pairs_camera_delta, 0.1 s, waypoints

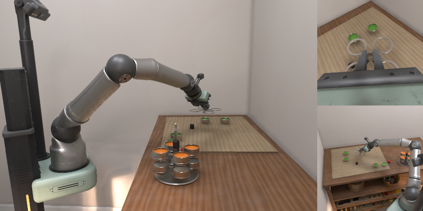R 237 2 1303, 52 47 72, 77 10 -62, 15. Base. Camera 406, -3 -98 -19

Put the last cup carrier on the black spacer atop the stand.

position x=-40 y=-5 z=-110 rotation rx=+0.0 ry=-1.8 rz=-0.3 grip=-7 | base forward=+0 left=+0 turn_left=+0.0
